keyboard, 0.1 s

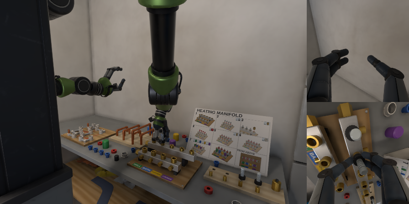R 52 366 862, 14 98 14, 65 -20 74, 18, tips 0 -17 144, 12 17 146, -12 18 146. L -169 2 836, 51 -47 73, 27 88 38, 44, tips 0 31 145, 12 -30 147, -12 -30 147. Base. Camera 481, 0 17 99, 100 0 0

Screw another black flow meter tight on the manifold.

R> w1 e12 x15
